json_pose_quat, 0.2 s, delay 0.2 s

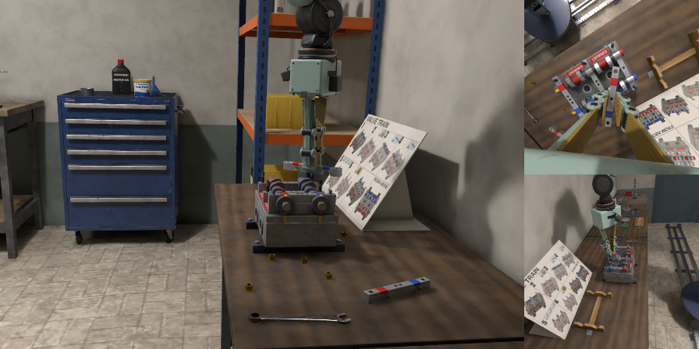R 245 -814 194, -1 -1 -100, 79 -61 0, 15. Base. Camera -879 -543 427, 96 -13 -23, -12 -99 3
{"arm": {"position": [0.245, -0.814, 0.194], "rotation": [0.004, 0.898, 0.439, -0.005], "gripper": 0.015}, "base": [0.000, 0.000, 0.000]}

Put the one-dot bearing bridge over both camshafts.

{"arm": {"position": [0.298, -0.776, 0.194], "rotation": [0.002, 0.751, 0.660, -0.001], "gripper": 0.000}}
